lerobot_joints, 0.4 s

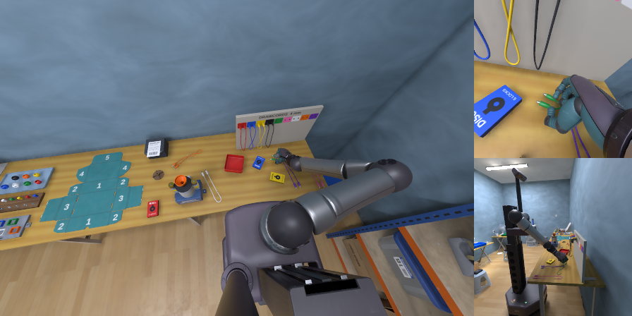R joints 73 88 42 104 -4 -21 -48, 505 -159 22, 16 29 -94, 95 -30 7, 10, tips 18 29 106, 17 65 108, 6 44 74, -10 40 66, -21 39 59. Torso joints 791. Base. Camera 9 145 901, 51 -5 -86, -10 -99 0
{"j1.pos": 73.1, "j2.pos": 87.8, "j3.pos": 42.3, "j4.pos": 103.7, "j5.pos": -3.7, "j6.pos": -21.1, "j7.pos": -48.2, "grip.pos": 10, "thumb_x.pos": 17.6, "thumb_y.pos": 29.5, "thumb_z.pos": 106.3, "index_x.pos": 17.5, "index_y.pos": 64.7, "index_z.pos": 107.8, "middle_x.pos": 6.4, "middle_y.pos": 43.7, "middle_z.pos": 74.4, "ring_x.pos": -9.6, "ring_y.pos": 39.9, "ring_z.pos": 65.6, "little_x.pos": -21.5, "little_y.pos": 39.1, "little_z.pos": 59.4, "t1.pos": 791.2, "forward.pos": 0.0, "left.pos": 0.0, "turn_left.pos": 0.0}

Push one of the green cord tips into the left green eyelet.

{"j1.pos": 74.2, "j2.pos": 93.6, "j3.pos": 42.3, "j4.pos": 103.3, "j5.pos": -8.4, "j6.pos": -25.1, "j7.pos": -48.9, "grip.pos": 10, "thumb_x.pos": 17.7, "thumb_y.pos": 29.0, "thumb_z.pos": 106.3, "index_x.pos": 17.7, "index_y.pos": 64.9, "index_z.pos": 108.0, "middle_x.pos": 6.3, "middle_y.pos": 44.0, "middle_z.pos": 74.7, "ring_x.pos": -9.7, "ring_y.pos": 39.8, "ring_z.pos": 65.6, "little_x.pos": -21.1, "little_y.pos": 39.1, "little_z.pos": 58.8, "t1.pos": 791.2, "forward.pos": 0.0, "left.pos": 0.0, "turn_left.pos": 0.0}
